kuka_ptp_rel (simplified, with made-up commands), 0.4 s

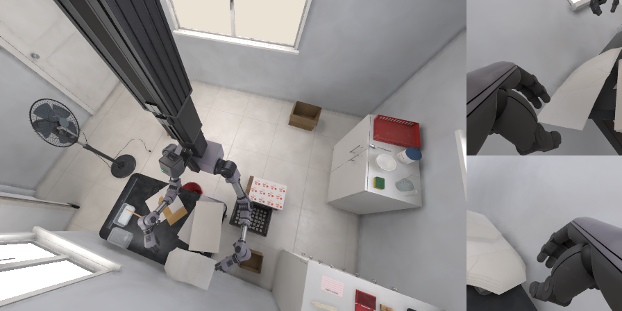R joints 33 -5 93 32 -69 -32, 682 -114 901, 39 30 -87, 68 54 50, 30, tips 15 24 124, 22 69 125, 5 69 125, -11 40 66, -27 38 60. L joints 27 31 77 87 -59 -58, 648 344 825, 43 -40 -81, -60 55 -58, 45, tips 15 -17 124, 23 -77 126, 5 -77 125, -11 -40 66, -27 -37 60. Torso joints 339. Base. Camera 368 437 2296, -35 -17 -92, -32 95 -6

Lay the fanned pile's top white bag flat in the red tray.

R: PTP_REL {A1 0.10, A2 -0.07, A3 -0.16, A4 -0.04, A5 0.09, A6 -0.04}
R: GRIP(30.3)
L: PTP_REL {A1 -1.44, A2 -2.90, A3 -8.98, A4 12.37, A5 3.55, A6 -16.93}
L: GRIP(45.2)
